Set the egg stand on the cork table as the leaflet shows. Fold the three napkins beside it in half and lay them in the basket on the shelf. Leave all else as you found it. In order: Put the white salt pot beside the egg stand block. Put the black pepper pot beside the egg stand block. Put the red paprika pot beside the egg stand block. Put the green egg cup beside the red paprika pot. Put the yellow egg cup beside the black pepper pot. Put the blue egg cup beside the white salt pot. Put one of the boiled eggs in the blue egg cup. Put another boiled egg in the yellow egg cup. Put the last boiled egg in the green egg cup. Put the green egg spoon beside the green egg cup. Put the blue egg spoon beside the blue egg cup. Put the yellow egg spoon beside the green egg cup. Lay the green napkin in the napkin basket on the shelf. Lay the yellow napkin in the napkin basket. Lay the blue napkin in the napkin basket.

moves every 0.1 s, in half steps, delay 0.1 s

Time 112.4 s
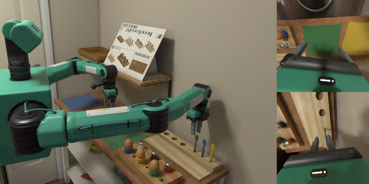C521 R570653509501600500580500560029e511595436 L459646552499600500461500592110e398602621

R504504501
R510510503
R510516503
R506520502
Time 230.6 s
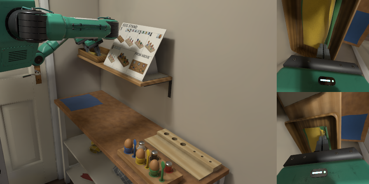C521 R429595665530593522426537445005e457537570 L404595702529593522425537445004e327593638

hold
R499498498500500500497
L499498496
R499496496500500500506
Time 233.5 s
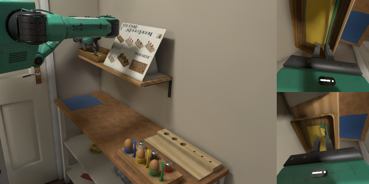C521 R427588663533591525427542446020e458534570 L401588700533591525427541446019e326595638

R483470484506500492508 L485470484506500492506
R480468481507500490500 L480466481510500491500
R479466477509500489500 L477466478509500489503
R481472478508500491500 L482472480507500490500
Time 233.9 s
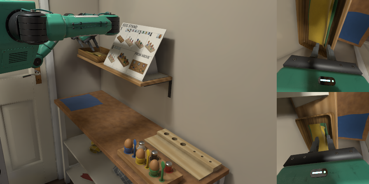C521 R424582661539587529430549448028e458531570 L398582697539587529430549448027e324597637

R487480485504500493500 L490480486504500493500
L496490493
R499496498502500499503
L499498498
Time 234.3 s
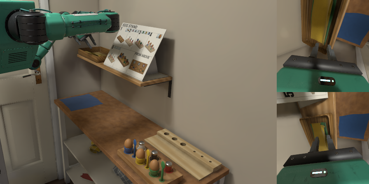C521 R421578658543584533433554450028e459528570 L395578694544584532433554450030e322599635

R499498496500500500500
hold
hold
hold
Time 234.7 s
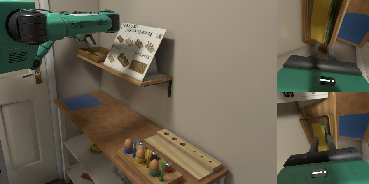C521 R421578658543584533433555450031e459528569 L395578694544584532433554449030e322599635

hold
hold
hold
R509502502499500502496 L509500502501500502496
R519506507497500503489 L519506507499500504489
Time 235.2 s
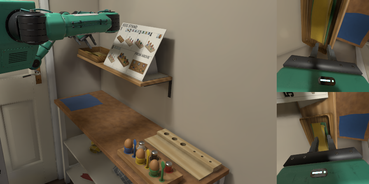C521 R421578658543584533433554450031e459528569 L395578694544584532433554449030e322599635

R531512512497500505500 L531512514497500505500
R538516516496502507492e505508496 L539514518495500506492
R541516519494500508500 L541514519496500507500
R541516519495500506495 L539514520496500507496
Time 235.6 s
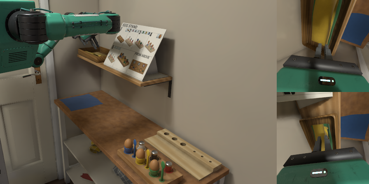C521 R428581662540587530430549448012e460530569 L402581698540587529430550448011e326595637

R539518518495500506500 L539516518496500507500
R537518518496500507495 L537516518495500506495
R531520514496500507500 L529520514495500506500
R521524508495500506500 L522520510497500505500
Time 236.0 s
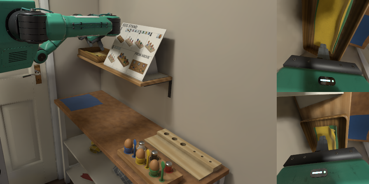C521 R436585667535590526428543446000e460532569 L411585703535590526428543446000e332589639

R512526505497500503500 L514522504499500504500
R507526502499500502500 L507524502499500502500
R504526501499500502500 L502528501497500503500
R502528499499500502500 L500526500
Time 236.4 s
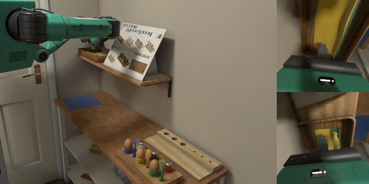C521 R439592668532592523426540445000e459536569 L414591705532592524426540445000e335587639

R497524497499500502500 L497522497499500502500
R493518492499500502500 L494516493
R488508489 L488506489
R486502487e499498502 L483500486
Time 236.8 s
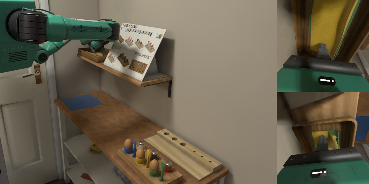C521 R439597668530593522426537445000e458539569 L413596704530592523426538445000e334589638

R483498486 L483498486
R483498486 L486498487
R486496487 L486496487e490502503
R486498487 L485498486e488502503
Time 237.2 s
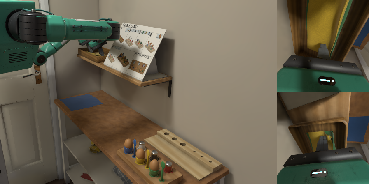C521 R435597665530593522426538445000e459539569 L410596702531592523426538445000e332592637

R486498487 L486498487
R486498487 L486498489
R488498489 L486496489
R488496489 L488496489
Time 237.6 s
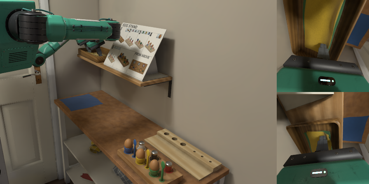C521 R433597663530593522426538445000e460539568 L407596700531592523426538445000e329594637

R488496489 L488496489
R489496491 L488496489
R489496491 L488496489
R487496491 L491494490
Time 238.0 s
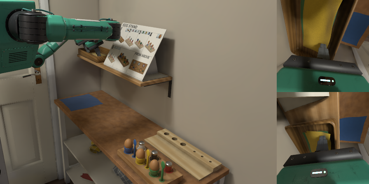C521 R430597661530593522426538445000e460539568 L404596698531592523426538445000e328596636

R491496492
L497498497
hold
hold
hold
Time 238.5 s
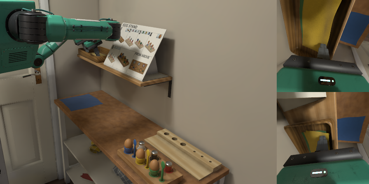C521 R429596661530593522426538445000e460539568 L404595697531592523426538445000e327596636

R498488499 L499488496
R497478497501500498510 L496478495502498499510
R495470497503500497506 L494470495503498497506
R494466495505500494505 L494468495503500495505
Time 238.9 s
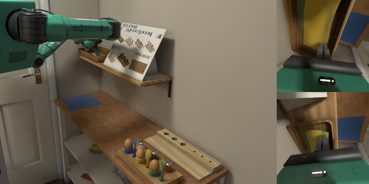C521 R429594661531592523426539445010e460537568 L403593697531592524426539445010e327596636

R490464495505500494500 L490468495503500495500
R488466493505500494514 L486468494505500494513
R481466491505500490500 L480466489508500491500
R474464489509500487509 L475464486509500489509
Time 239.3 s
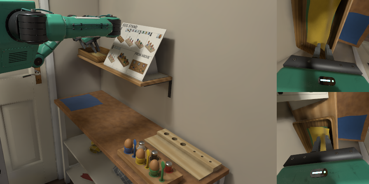C521 R427586660535590526428544447017e460534568 L401586696535590527428544446017e327596636

R471464486509500489500 L471466486509500487500
R473468487507500490504e490476509 L473470487507500490504
R480476489505500490500 L480476489506500492500
R487484491505500494500 L487484491505500494500
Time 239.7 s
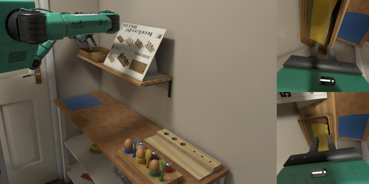C521 R421579658543584532432554450030e459529569 L395579694542585532432553449030e322599635

R494492495503500497500 L494492495
hold
hold
R499498496
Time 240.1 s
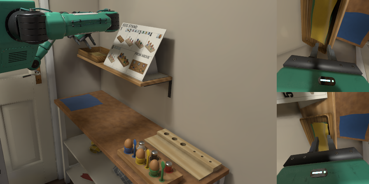C521 R420578657545583534434556451030e458527570 L394578693544583534433555450030e321600635

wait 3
L499498496
hold
hold
R491500490501500498500 L491498492501500498500
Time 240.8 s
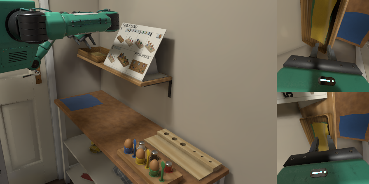C521 R420578657545583533433556451030e458527570 L394578693544583534433555450030e321600634

R481502485503500497500 L481500485505500494500
R469504478505500494500 L469504480506502492500
R461504474505500490500 L461506474507502490500
R456510471509500487500 L456512471509500487500
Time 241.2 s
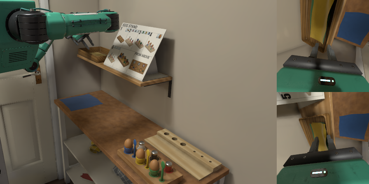C521 R416579655547581535435559452030e457528571 L390578691547581535435559452030e317604632

R454520470509500487504 L456520469509500487504e448544465
R456536471 L459536473
R465550479500500500506e483526513 L465552479500500500507e474520481
R475568486497500505500e486536510 L477568486497500505500e463528465
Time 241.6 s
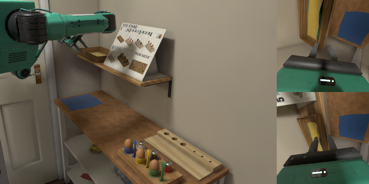C521 R406584649553575540440566455034e453531574 L380583685553575540440566455034e306613624

R485582490494500508506e489552505 L483582490494500508506
R486584494493500510500e490550503 L486586494493500510500
R486586494493500510505 L486584494495500510505
R486586494493500510500 L486586494493500510500
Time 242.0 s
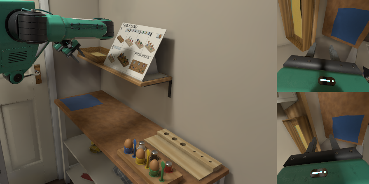C521 R402601647549579536437561453045e451540576 L376601683549579536437561453046e298619616

R488586493493500512500 L486584494491500511500
R488586493490500515500 L488586495489500514500
R490586495488500516503 L488586495488500516503
R490584495489500518500e491546492 L488584493489500518500
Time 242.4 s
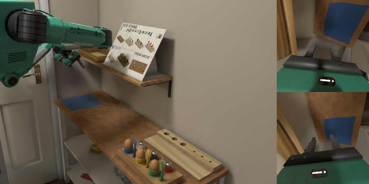C521 R398620647541586531431551449050e448552575 L373620683542585531432552449051e293622610

R490586493489500518500e491546490 L488584493489500518500
R490584495487500518500e485550492 L490584495487500518500
R490584495487500518500e485550490 L490584495487500518500
R493576496490500517500e485544490 L493576496488500516500
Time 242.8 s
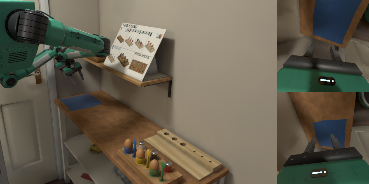C521 R396640646530593521425536445053e446563573 L370640682530593522425537444054e292623609

R495568497490500515503 L497566497490500515503
R499558498490498515500 L499556498490500515500
R502550501492498515500 L502550499489500514500
R507548502492500515500 L505548503489500514500
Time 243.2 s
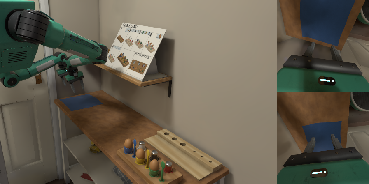C521 R395655646518598513422522442056e442572571 L369656682518597513422522442057e295622610

R509548504489500514500 L507546504489500514500
R511548503489500514500 L510544505490500515500
R510544505492500515500 L512544505490500515500
R512538507493500512500 L512538505493500510500
